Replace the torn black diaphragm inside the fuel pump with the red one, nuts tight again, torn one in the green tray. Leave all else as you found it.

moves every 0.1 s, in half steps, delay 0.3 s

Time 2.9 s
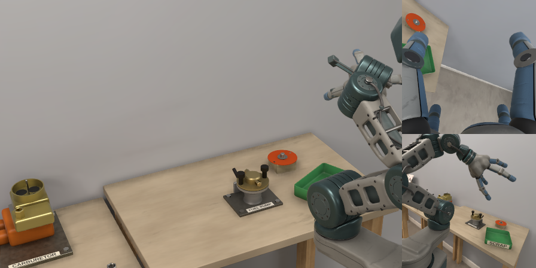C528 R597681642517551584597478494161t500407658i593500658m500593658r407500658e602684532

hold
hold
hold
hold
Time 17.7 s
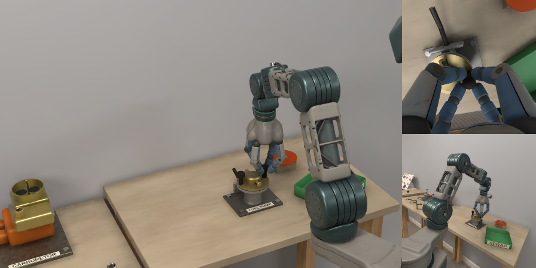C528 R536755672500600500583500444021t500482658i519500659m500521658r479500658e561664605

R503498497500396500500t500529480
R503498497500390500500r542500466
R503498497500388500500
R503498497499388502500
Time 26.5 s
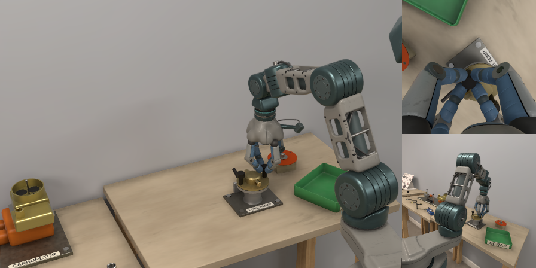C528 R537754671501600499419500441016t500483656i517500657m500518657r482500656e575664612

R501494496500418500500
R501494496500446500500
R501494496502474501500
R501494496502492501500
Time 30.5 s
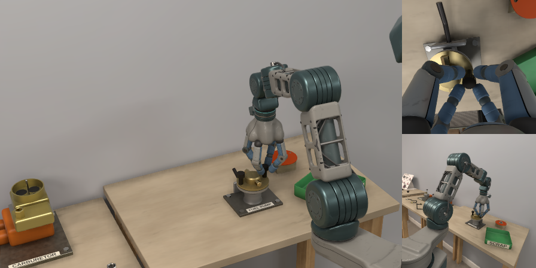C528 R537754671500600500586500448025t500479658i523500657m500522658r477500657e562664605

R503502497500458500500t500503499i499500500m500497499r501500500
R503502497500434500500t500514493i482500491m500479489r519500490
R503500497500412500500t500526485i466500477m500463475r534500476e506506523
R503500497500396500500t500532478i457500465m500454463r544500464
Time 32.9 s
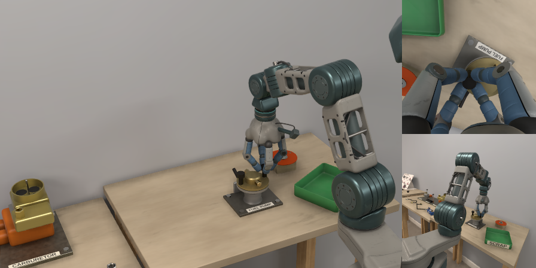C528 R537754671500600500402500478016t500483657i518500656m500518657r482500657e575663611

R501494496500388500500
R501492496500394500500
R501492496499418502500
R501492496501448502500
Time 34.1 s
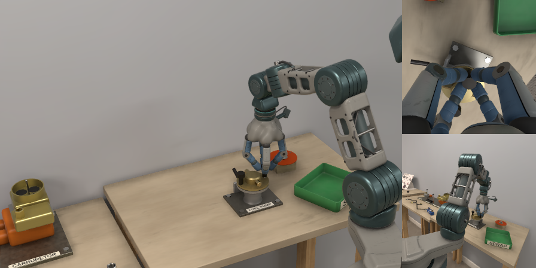C528 R537754671500600500500500400016t500483657i518500656m500519657r482500657e578664614

R501498496500572500500t500492500i507500499m500506499r493500499
R502502494500596500500t500492500i508500500m500506499r493500500
R504504495500608500500t500495500i505500500m500504499r496500500e480508513
R501502496500610500500i501500500m500501500
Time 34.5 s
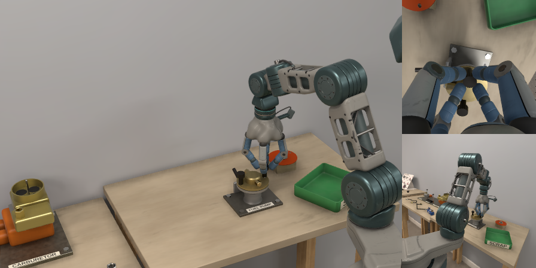C528 R536753672500600500476500403024t500480657i522500657m500522658r479500657e578664613

R503502497498612499500i499500500
R501502496498612499500
R501502496500610500500
R503500497501610498500
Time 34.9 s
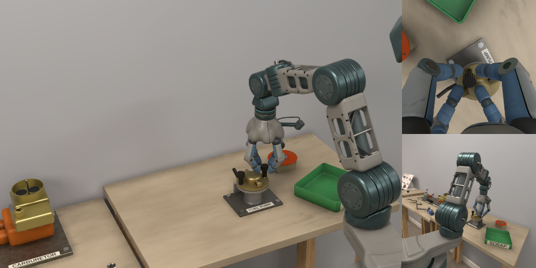C528 R537753671500600500415500448035t500473657i527500657m500527657r474500657e577663612

R503500497500610500500
R501502496500610500500
R501502496500612500500
R501500498500612500500
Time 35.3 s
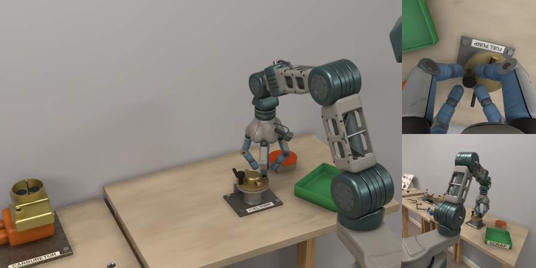C528 R537754671500600500403500525035t500473657i527500657m500526657r474500657e574663611

R501500498500610500500
R501500496500610500500
R501500496500610500500
R501500496500610500500
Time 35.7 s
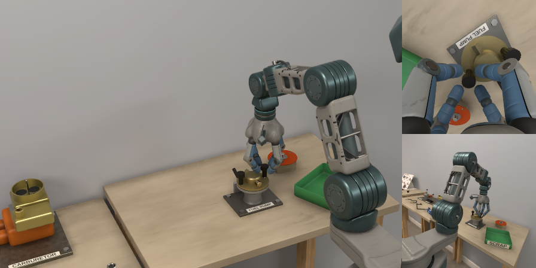C528 R537754671500600500451500587035t500473657i527500657m500526657r474500657e571663610

R502502499500610500500
R502502499501612498500
R501502496501612498500
R501500496500610500500
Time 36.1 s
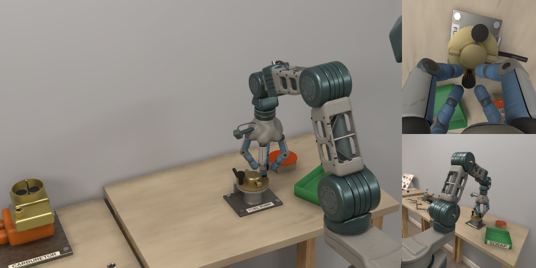C528 R536754671500600500528501596035t500473657i527500657m500526657r474500657e568663608

R503500497502610501500
R503502497502610501500
R501502496500610500500
R501500496500608500500t500504500i496500500m500495500r504500500e485512515
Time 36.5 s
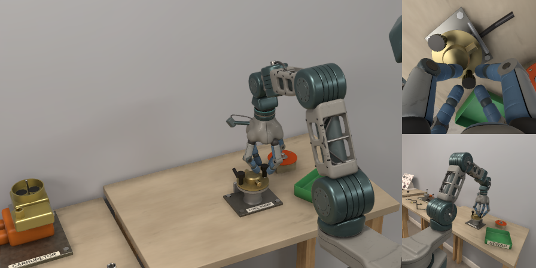C528 R536754671500600499589500546035t500473657i527500657m500526657r474500657e565663607

R502500499500594500500
R503502497500574500500t500504500m500495500r504500500
R501502496500550500500t500504500i496500500m500495500r504500500
R501502496501528498500t500504500m500495500r504500500
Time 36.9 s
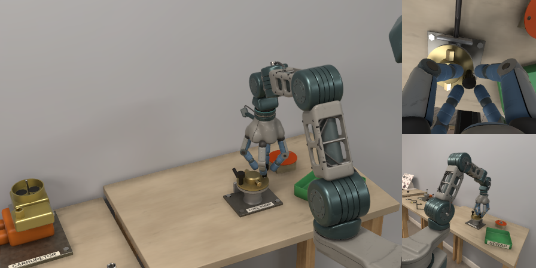C528 R537754671500600500595500470031t500475657i525500657m500524657r475500657e563663606

R501500498500504500500t500504500i496500500m500495500r504500500
R501500498500484500500t500499500i496500500m500500499r499500500
R501500498500458500500t500499500m500501499r499500500
R501500496502434501500t500512494i484500492m500481490r518500491
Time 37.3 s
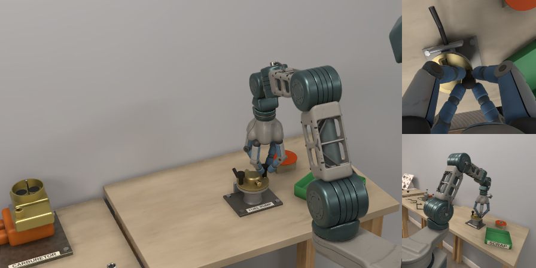C528 R537754671500600500581500442022t500480657i521500657m500520658r479500657e562664605

R501500496502412501500t500523488i470500480m500465479r533500480
R501498496500396500500t500530480i458500465m500454464r544500465
R502498499500390500500
R502498499500388500500
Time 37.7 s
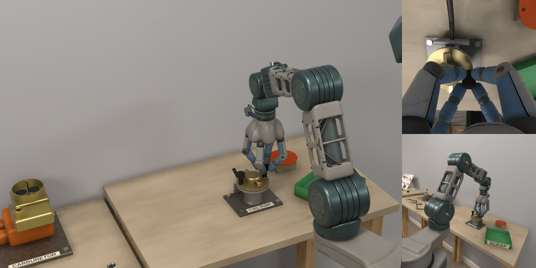C528 R537754671500600500597500474018t500482656i518500657m500519657r481500657e563663606

R503496497499388502500
R502496499499388502500
R502496499500388500500
R501496498500388500500
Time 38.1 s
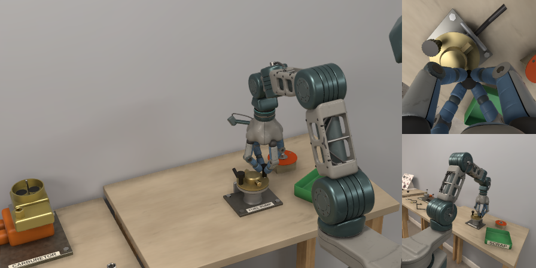C528 R536754671501600500586499551016t500483656i517500656m500518657r482500656e565663607

R502496499499388502500
R502496499499388502500
R502496499499390502500
R501496498500390500500
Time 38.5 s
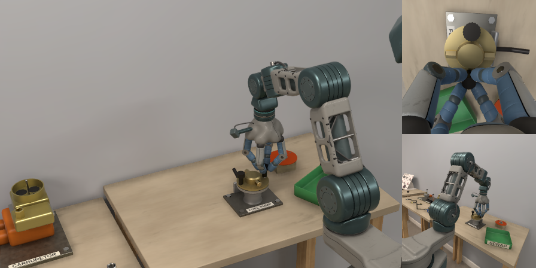C528 R536754671501600500523500597016t500483656i517500656m500518657r482500656e568663608

R501496498500388500500
R501494498500388500500
R502494499499388502500
R502494499499388502500
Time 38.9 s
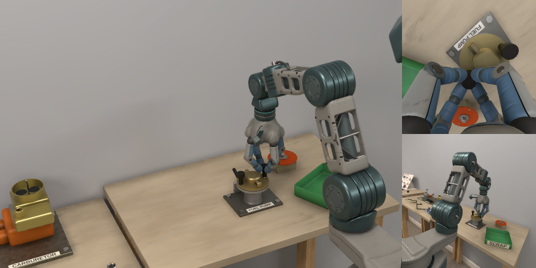C528 R537754671500600500446500584016t500483656i517500656m500518657r482500656e570663609

R501494498500388500500
R501494498500388500500
R501494498500388500500
R501494498502388501500
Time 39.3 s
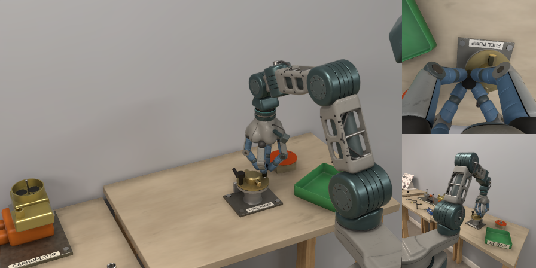C528 R537754671500600500402500518016t500483656i517500656m500518657r482500656e573663611

R501500496500388500500
R503502497500390500500
R503500497500390500500
R501500496500394500500
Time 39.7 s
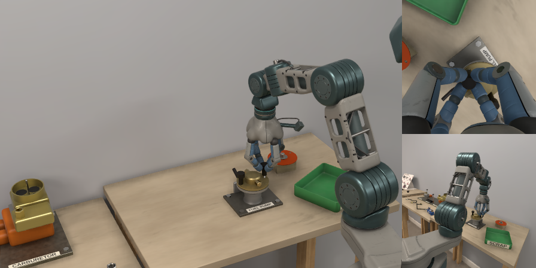C528 R536753671500600500419500441016t500483656i517500656m500518657r482500656e576663612

R501500496500418500500i460500467m501455463
R501500496500446500500
R501500496500474500500
hold
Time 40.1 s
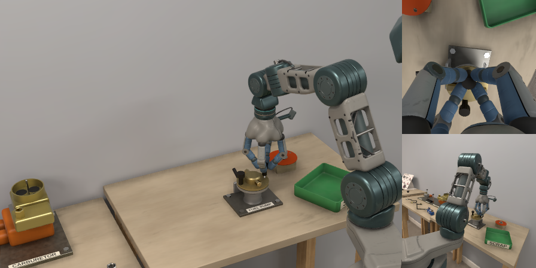C528 R536753671500600500482500402016t500483656i517500656m500518657r482500656e578664613

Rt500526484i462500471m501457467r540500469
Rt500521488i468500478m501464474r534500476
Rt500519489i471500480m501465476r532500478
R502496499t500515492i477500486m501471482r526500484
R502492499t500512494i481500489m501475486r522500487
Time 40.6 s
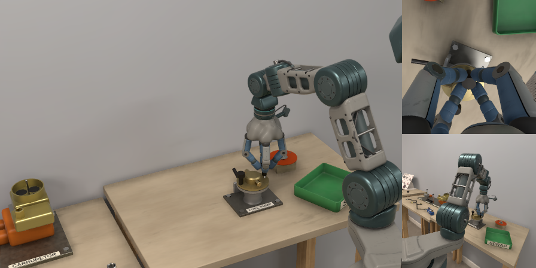C528 R536753671501600500499500400016t500483656i517500656m500518657r482500656e578664613

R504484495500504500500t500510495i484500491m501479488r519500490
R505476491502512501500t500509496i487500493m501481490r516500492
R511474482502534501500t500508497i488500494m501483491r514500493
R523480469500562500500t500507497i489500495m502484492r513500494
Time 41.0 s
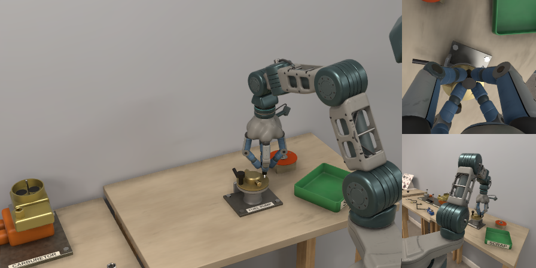C528 R537752671501600500499500400017t500482656i518500656m500518657r482500657e578664613

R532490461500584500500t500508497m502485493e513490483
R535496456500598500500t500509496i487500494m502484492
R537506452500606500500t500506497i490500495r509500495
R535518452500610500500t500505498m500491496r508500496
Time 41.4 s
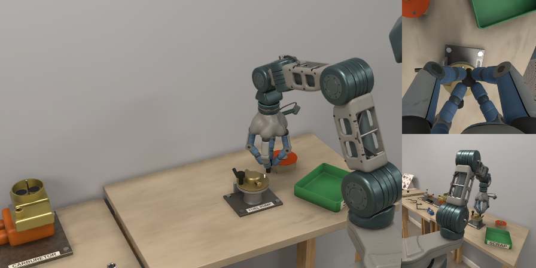C528 R540747667500600500467500405017t500481657i518500656m500517657r483500656e581662609

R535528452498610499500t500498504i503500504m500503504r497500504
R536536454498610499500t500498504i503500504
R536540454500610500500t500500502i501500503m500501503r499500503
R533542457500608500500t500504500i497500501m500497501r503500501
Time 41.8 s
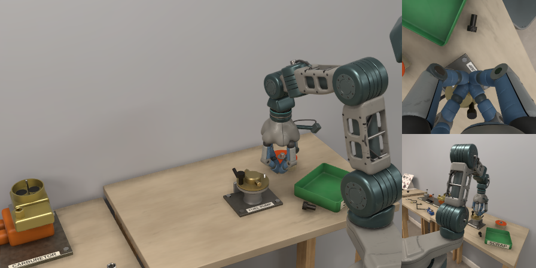C528 R547750658500600501411500454003t500488654i512500654m500510654r489500654e586658601

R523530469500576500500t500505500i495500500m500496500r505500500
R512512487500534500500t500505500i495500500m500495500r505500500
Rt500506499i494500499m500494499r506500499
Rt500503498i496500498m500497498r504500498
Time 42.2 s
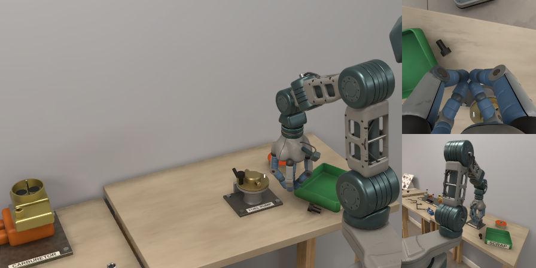C528 R554758650500600500404500529005t500488657i513500658m500511658r487500658e588657594

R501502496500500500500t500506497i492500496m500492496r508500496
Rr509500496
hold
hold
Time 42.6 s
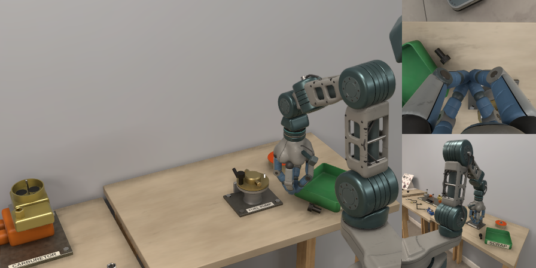C528 R554758649500600500407500536002t500490658i512500659m500511659r488500659e588657593

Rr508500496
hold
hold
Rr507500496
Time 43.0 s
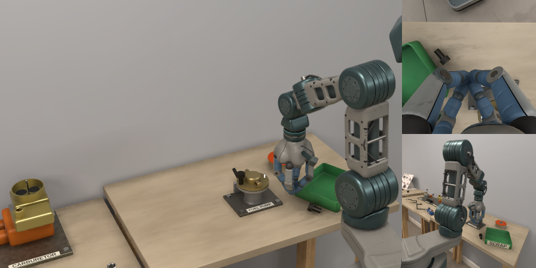C528 R554759649500600500407500536001t500490658i512500659m500510658r489500659e588657593

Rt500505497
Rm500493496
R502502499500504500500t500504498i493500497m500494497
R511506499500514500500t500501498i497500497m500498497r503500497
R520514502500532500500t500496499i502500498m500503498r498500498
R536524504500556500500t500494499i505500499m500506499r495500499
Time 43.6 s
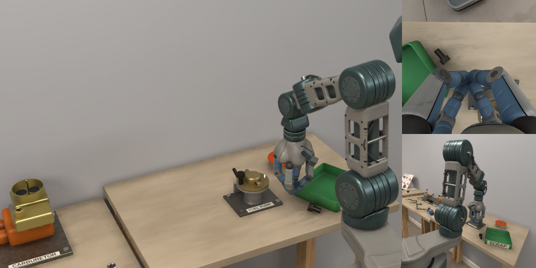C528 R554759649500600500407500536001t500490658i512500659m500510658r488500659e588657593

R546530507500574500500t500495500i504500500
R552534508500582500500
R550536508500580500500i501500500r499500500
R540532505500564500500
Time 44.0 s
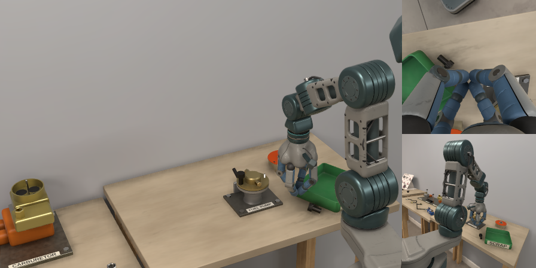C528 R558761650500600500418500557008t500487657i514500657m500513657r486500657e588657594

R527528501500542500500
R513522499502520499500t500501500i499500500m500499500r501500500
R505520497
R501518496500502500500
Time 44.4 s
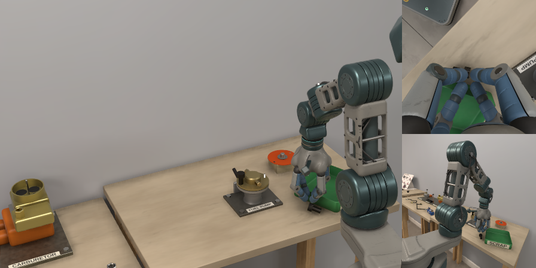C528 R568768652500600499459501591014t500484657i516500657m500516657r484500657e588657597

R501516498
R502510499
R501506498
hold
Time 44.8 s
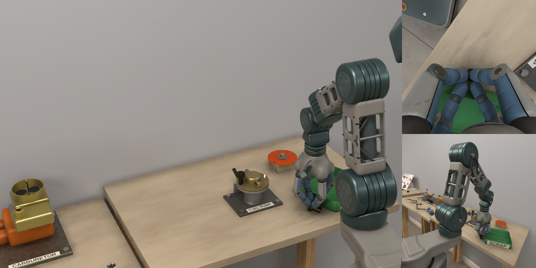C528 R570773652500600500468500595012t500485657i516500657m500516657r484500657e587658600

R503504497
hold
hold
R499504496r499500501
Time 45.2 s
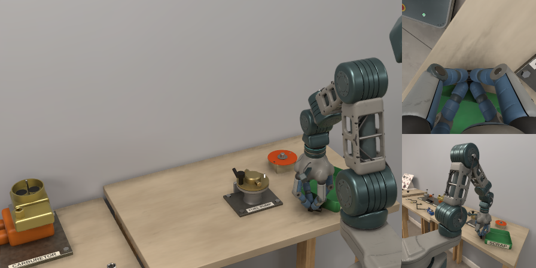C528 R569774652500600500468500595012t500485657i515500657m500515657r485500657e587658601

R495504495
R490504491m500500501r498500501
R482504489500498500500r499500500
R477504485m500501501
R473504484
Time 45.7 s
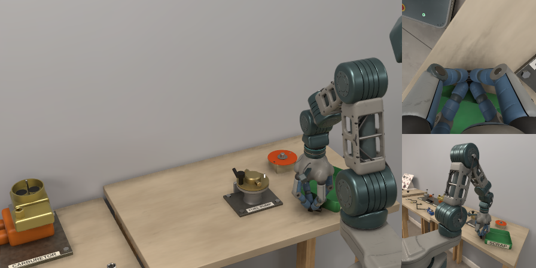C528 R569774652500600500469500595012t500485657i515500657m500515657r485500658e587658601

R473504484m500503501r501500499
R474504482m500504501r502500499
R479504486m500504502
R486502490r502500500
